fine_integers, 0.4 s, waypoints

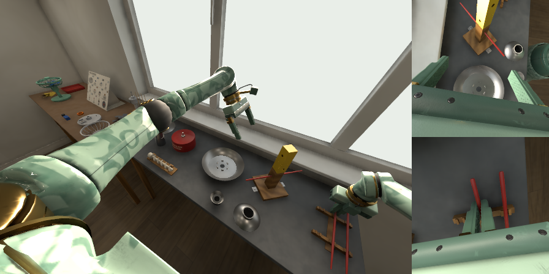R 589 -319 801, 2 0 -100, -19 -98 0, 5. L 614 108 1054, -9 -55 -83, -98 21 -3, 110. Base. Camera 138 40 1394, 67 36 -65, 47 -88 0
58869,-31888,80051,31270,-2993,369,533,61410,10829,105444,16533,-20678,5450,11000,0,0,0

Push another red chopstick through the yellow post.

56206,-30694,86303,30148,-6964,-667,0,61408,10828,105442,16532,-20680,5452,11000,5,1,-1
